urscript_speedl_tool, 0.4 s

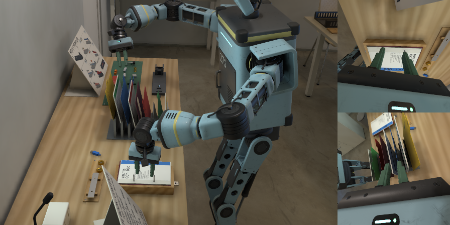R -185 834 1859, 16 72 -68, -97 25 4, 18. L -51 1009 1272, 0 99 15, -98 -3 19, 45. Base. Camera 1916, 2 51 86, 100 -4 0

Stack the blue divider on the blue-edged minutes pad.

speedl(in_tool([-0.075, 0.024, 0.022, -0.02, -0.10, -0.15]), a=5) # right
rq_move(212) # right
speedl(in_tool([0.000, 0.000, 0.000, 0.00, 0.00, 0.00]), a=5) # left
rq_move(151) # left
set_base([0.000, 0.000, 0.000])
